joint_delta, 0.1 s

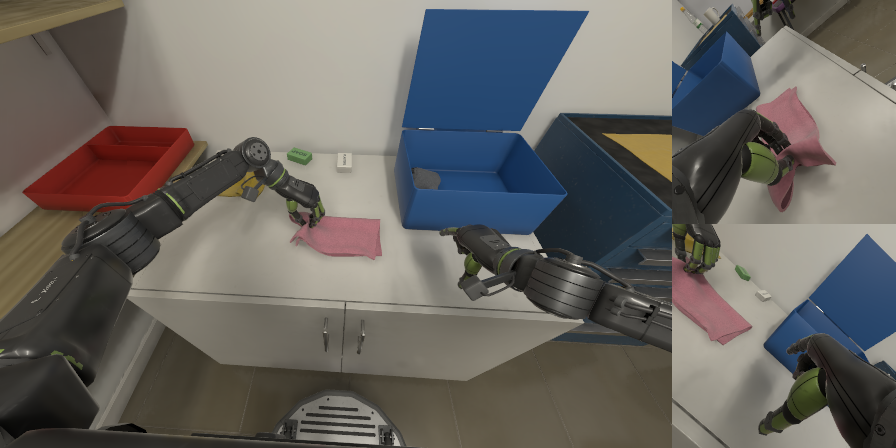R joints 47 78 -68 138 20 -52 68, 421 -235 121, 28 7 -96, 93 21 29, 72, tips 15 -12 123, 15 105 124, 6 44 75, -10 40 67, -21 39 60. L joints 68 28 -69 63 103 -73 -64, 550 106 70, -3 -1 -100, 1 100 -1, 6, tips 16 -40 122, 21 -61 125, 4 -62 124, -12 -58 122, -28 -59 109. Torso joints 397. Base. Head 3 49. Camera 101 3 583, 66 3 -75, 5 -100 0

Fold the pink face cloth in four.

R500500500500500500500501t500500500i500501500m500500500r501501500l500500501 L508494501504498496513494t500491497i500507498m500501499r500499500l500500500 B500500500 E500500
